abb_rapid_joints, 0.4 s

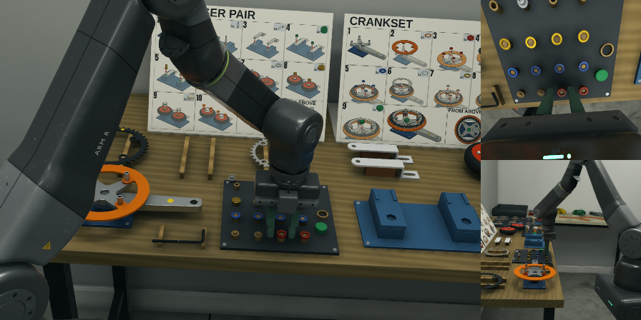R joints 49 47 87 0 47 -43, 344 -426 23, 0 0 -100, -11 -99 0, 28. Torso joints 478. Base. Camera -441 -231 737, 81 -11 -57, -10 -99 5
MoveAbsJ [49.0,46.8,86.6,0.2,46.6,-42.6], vmax, fine, tool0;
g_MoveTo 28.1;
Set_torso [478.1];
Set_base [0.0,0.0,0.0];

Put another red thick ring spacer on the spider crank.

MoveAbsJ [49.0,46.7,86.5,0.2,46.8,-42.6], vmax, fine, tool0;
g_MoveTo 12.1;
Set_base [0.2,0.2,0.0];
